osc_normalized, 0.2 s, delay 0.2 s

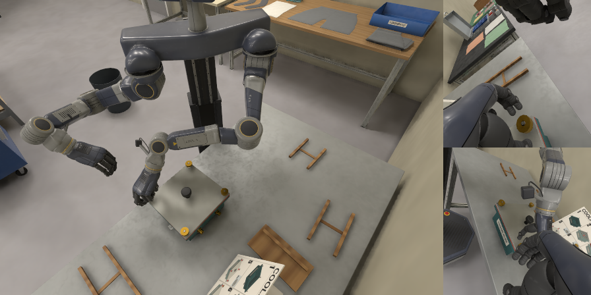R 267 -435 242, 0 -1 -100, 26 97 -1, 40, tips 15 19 124, 21 74 126, 4 74 125, -13 75 122, -28 76 109. L 360 -306 135, 0 0 -100, -63 78 0, 48, tips 15 -15 125, 24 -79 126, 6 -77 125, -10 -40 66, -22 -39 59. Base. Camera 855 -88 916, -64 10 -76, 22 97 -5

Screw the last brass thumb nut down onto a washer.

[0.000, 0.000, 0.000, 0.000, 0.000, 0.000, 0.17, 0.000, 0.000, 0.000, 0.000, 0.000, 0.000, 0.000, 0.000, 0.000, 0.000, 0.000, 0.000, 0.000, 0.000, 0.000, 0.001, 0.001, -0.016, 0.000, 0.000, 0.000, 0.11, 0.000, -0.015, 0.000, 0.000, 0.000, 0.000, 0.000, 0.000, 0.000, 0.000, 0.000, 0.000, 0.000, 0.000, 0.000, 0.000, 0.000, 0.000]
